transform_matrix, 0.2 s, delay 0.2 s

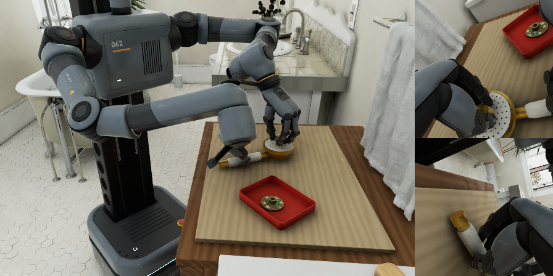R 552 53 33, 5 54 -84, -96 27 12, 15, tips 16 25 124, 25 58 124, 6 55 124, -14 43 56. L 592 149 70, 0 0 -100, -100 -1 0, 13, tips 18 -31 123, 24 -56 124, 6 -64 124, -13 -40 62. Camera 1071 -497 490, -68 56 -47, 64 77 -1
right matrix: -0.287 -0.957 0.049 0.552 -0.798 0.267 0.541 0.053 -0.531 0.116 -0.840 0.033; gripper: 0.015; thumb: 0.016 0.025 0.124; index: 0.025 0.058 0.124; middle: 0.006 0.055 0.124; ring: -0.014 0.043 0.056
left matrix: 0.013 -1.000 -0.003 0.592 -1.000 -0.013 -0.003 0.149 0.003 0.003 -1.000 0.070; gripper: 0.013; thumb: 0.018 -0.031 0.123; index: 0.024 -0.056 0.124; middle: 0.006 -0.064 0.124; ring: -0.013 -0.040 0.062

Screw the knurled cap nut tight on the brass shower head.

right matrix: -0.288 -0.956 0.049 0.552 -0.798 0.268 0.539 0.053 -0.529 0.116 -0.841 0.032; gripper: 0.000; thumb: 0.021 0.054 0.114; index: 0.024 0.044 0.118; middle: 0.006 0.041 0.116; ring: -0.013 0.043 0.056
left matrix: -0.574 -0.819 -0.002 0.587 -0.819 0.574 -0.004 0.150 0.004 -0.001 -1.000 0.071; gripper: 0.000; thumb: 0.021 -0.065 0.108; index: 0.023 -0.041 0.117; middle: 0.006 -0.042 0.114; ring: -0.013 -0.041 0.058
